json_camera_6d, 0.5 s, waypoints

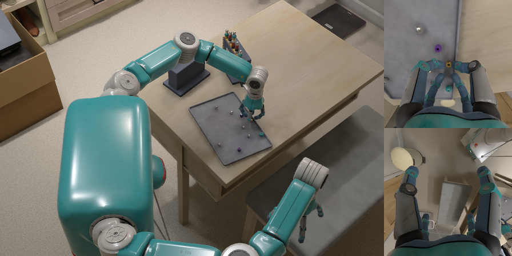R 292 247 1351, -1 62 79, -8 -78 61, 126, tips 0 -73 123, 72 0 123, 0 72 123, -72 0 123. L 236 -48 1913, -1 62 78, 32 -74 60, 23, tips 0 18 122, 18 0 122, 0 -19 122, -18 0 122. Base. Camera 1514, 1 -62 -79
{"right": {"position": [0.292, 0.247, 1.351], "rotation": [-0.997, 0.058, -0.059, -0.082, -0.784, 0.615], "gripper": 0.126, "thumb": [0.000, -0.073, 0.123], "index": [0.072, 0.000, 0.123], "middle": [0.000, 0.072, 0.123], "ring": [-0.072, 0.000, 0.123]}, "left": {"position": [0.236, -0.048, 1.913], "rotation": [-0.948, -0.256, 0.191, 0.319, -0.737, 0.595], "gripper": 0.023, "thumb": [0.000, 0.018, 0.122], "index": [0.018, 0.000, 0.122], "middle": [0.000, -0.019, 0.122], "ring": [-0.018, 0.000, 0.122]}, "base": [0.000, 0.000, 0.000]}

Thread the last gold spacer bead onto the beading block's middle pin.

{"right": {"position": [0.292, 0.247, 1.351], "rotation": [-0.997, 0.058, -0.059, -0.082, -0.784, 0.615], "gripper": 0.126, "thumb": [0.000, -0.073, 0.123], "index": [0.072, 0.000, 0.123], "middle": [0.000, 0.072, 0.123], "ring": [-0.072, 0.000, 0.123]}, "left": {"position": [0.231, -0.032, 1.927], "rotation": [-0.947, -0.256, 0.192, 0.320, -0.738, 0.594], "gripper": 0.018, "thumb": [0.000, 0.015, 0.122], "index": [0.015, 0.000, 0.122], "middle": [0.000, -0.015, 0.122], "ring": [-0.015, 0.000, 0.122]}, "base": [0.000, 0.000, 0.000]}
